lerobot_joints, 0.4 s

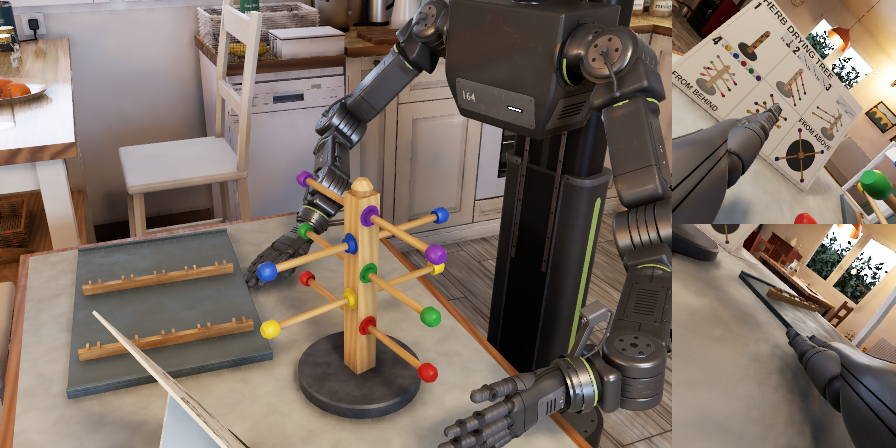R joints 32 32 -61 98 4 -51 62, 543 -77 -24, 21 15 -97, 96 14 23, 25, tips 47 87 62, 22 120 81, 4 129 85, -14 122 82, -34 103 71. L joints 27 37 4 52 113 -51 5, 630 420 122, 45 -89 -7, -88 -45 12, 25, tips 47 -87 62, 23 -121 81, 3 -129 86, -15 -122 82, -33 -103 71. Torso joints 699. Base. Camera 1090 822 611, -53 -73 -44, -81 59 0
{"right_j1.pos": 31.9, "right_j2.pos": 32.2, "right_j3.pos": -60.9, "right_j4.pos": 98.1, "right_j5.pos": 4.4, "right_j6.pos": -51.2, "right_j7.pos": 62.0, "right_grip.pos": 30, "right_thumb_x.pos": 46.8, "right_thumb_y.pos": 87.3, "right_thumb_z.pos": 62.3, "right_index_x.pos": 22.4, "right_index_y.pos": 120.3, "right_index_z.pos": 81.1, "right_middle_x.pos": 4.1, "right_middle_y.pos": 128.7, "right_middle_z.pos": 85.3, "right_ring_x.pos": -14.5, "right_ring_y.pos": 122.1, "right_ring_z.pos": 81.5, "right_little_x.pos": -33.9, "right_little_y.pos": 103.3, "right_little_z.pos": 71.4, "left_j1.pos": 27.0, "left_j2.pos": 37.1, "left_j3.pos": 4.2, "left_j4.pos": 51.9, "left_j5.pos": 113.4, "left_j6.pos": -51.1, "left_j7.pos": 5.2, "left_grip.pos": 31, "left_thumb_x.pos": 46.9, "left_thumb_y.pos": -87.2, "left_thumb_z.pos": 62.5, "left_index_x.pos": 22.5, "left_index_y.pos": -121.0, "left_index_z.pos": 81.1, "left_middle_x.pos": 3.2, "left_middle_y.pos": -128.5, "left_middle_z.pos": 86.1, "left_ring_x.pos": -15.0, "left_ring_y.pos": -121.9, "left_ring_z.pos": 81.8, "left_little_x.pos": -33.3, "left_little_y.pos": -103.4, "left_little_z.pos": 71.2, "t1.pos": 698.8, "forward.pos": 0.0, "left.pos": 0.0, "turn_left.pos": 0.0}

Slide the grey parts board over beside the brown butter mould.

{"right_j1.pos": 38.3, "right_j2.pos": 25.8, "right_j3.pos": -61.0, "right_j4.pos": 85.0, "right_j5.pos": 9.8, "right_j6.pos": -46.8, "right_j7.pos": 57.2, "right_grip.pos": 30, "right_thumb_x.pos": 46.4, "right_thumb_y.pos": 86.9, "right_thumb_z.pos": 62.3, "right_index_x.pos": 22.4, "right_index_y.pos": 120.3, "right_index_z.pos": 81.1, "right_middle_x.pos": 4.0, "right_middle_y.pos": 129.0, "right_middle_z.pos": 84.9, "right_ring_x.pos": -15.2, "right_ring_y.pos": 122.3, "right_ring_z.pos": 81.1, "right_little_x.pos": -33.9, "right_little_y.pos": 103.4, "right_little_z.pos": 71.3, "left_j1.pos": 27.1, "left_j2.pos": 37.1, "left_j3.pos": 4.2, "left_j4.pos": 51.8, "left_j5.pos": 113.4, "left_j6.pos": -51.2, "left_j7.pos": 5.2, "left_grip.pos": 31, "left_thumb_x.pos": 46.7, "left_thumb_y.pos": -87.3, "left_thumb_z.pos": 62.5, "left_index_x.pos": 22.6, "left_index_y.pos": -120.9, "left_index_z.pos": 81.2, "left_middle_x.pos": 3.2, "left_middle_y.pos": -128.7, "left_middle_z.pos": 86.0, "left_ring_x.pos": -14.4, "left_ring_y.pos": -121.2, "left_ring_z.pos": 82.2, "left_little_x.pos": -33.3, "left_little_y.pos": -103.5, "left_little_z.pos": 71.1, "t1.pos": 698.7, "forward.pos": 0.0, "left.pos": 0.0, "turn_left.pos": 0.0}
